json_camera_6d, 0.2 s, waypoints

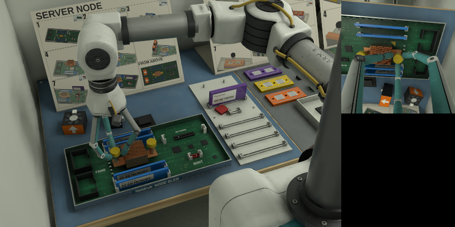R -138 93 906, 2 75 66, -99 -6 9, 24, tips 0 -20 200, 16 9 201, -15 8 200. Camera 1575, -2 -75 -66
{"arm": {"position": [-0.138, 0.093, 0.906], "rotation": [-0.110, 0.659, -0.744, -0.994, -0.062, 0.093], "gripper": 0.024, "thumb": [0.000, -0.020, 0.200], "index": [0.016, 0.009, 0.201], "middle": [-0.015, 0.008, 0.200]}}

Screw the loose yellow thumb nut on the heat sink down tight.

{"arm": {"position": [-0.138, 0.093, 0.906], "rotation": [-0.524, 0.571, -0.632, -0.852, -0.339, 0.400], "gripper": 0.007, "thumb": [0.000, -0.012, 0.197], "index": [0.007, 0.003, 0.196], "middle": [-0.006, 0.003, 0.196]}}
